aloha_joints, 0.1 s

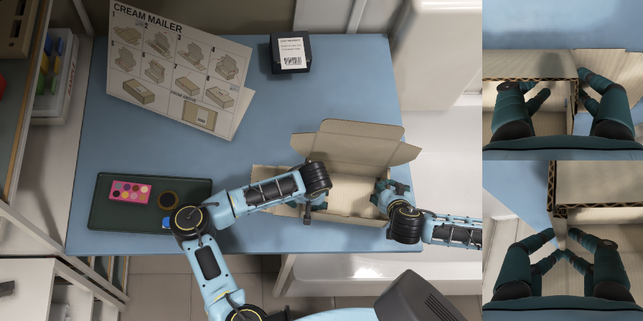R joints 77 47 -93 130 32 -87 2, 481 -131 927, 69 -6 -73, 9 100 0, 17, tips 19 -17 131, 19 16 131, -19 6 130, -19 -5 130. L joints 71 34 -80 106 68 -91 -25, 456 87 880, 12 -1 -99, 9 100 0, 40, tips 19 28 131, 19 -29 131, -19 -27 131, -19 28 131. Torso joints 674. Base. Camera -14 242 2159, 41 2 -91, 5 -100 0
[1.236, 0.593, -1.392, 1.850, 1.191, -1.580, -0.442, 0.36, 0.019, 0.028, 0.131, 0.019, -0.029, 0.131, -0.019, -0.027, 0.131, -0.019, 0.028, 0.131, 1.346, 0.819, -1.625, 2.276, 0.551, -1.511, 0.038, 0.15, 0.019, -0.017, 0.131, 0.019, 0.016, 0.131, -0.019, 0.006, 0.130, -0.019, -0.005, 0.130, 0.674, 0.000, 0.000, 0.000]

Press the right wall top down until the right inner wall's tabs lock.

[1.231, 0.595, -1.397, 1.850, 1.185, -1.576, -0.440, 0.38, 0.019, 0.030, 0.131, 0.019, -0.029, 0.132, -0.019, -0.028, 0.131, -0.019, 0.028, 0.131, 1.354, 0.820, -1.610, 2.271, 0.595, -1.514, 0.020, 0.25, 0.019, -0.022, 0.131, 0.019, 0.022, 0.131, -0.019, 0.027, 0.131, -0.019, -0.025, 0.131, 0.672, 0.000, 0.000, 0.000]
